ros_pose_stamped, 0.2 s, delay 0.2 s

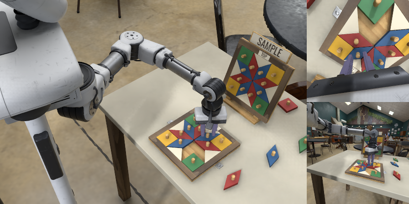R 679 -84 847, 0 0 -100, -92 39 0, 30. Base. Camera 133 -809 1921, 28 64 -71, 91 -42 -2
pose: {position: {x: 0.6789, y: -0.0845, z: 0.8469}, orientation: {x: 0.551, y: -0.835, z: 0.002, w: 0.002}}
gripper: {position: 0.0305}
base: {forward: 0.0000, left: 0.0000, turn_left: 0.000}

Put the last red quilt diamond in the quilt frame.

pose: {position: {x: 0.6739, y: -0.1545, z: 0.8738}, orientation: {x: 0.531, y: -0.847, z: 0.002, w: 0.001}}
base: {forward: 0.0001, left: -0.0001, turn_left: 0.000}
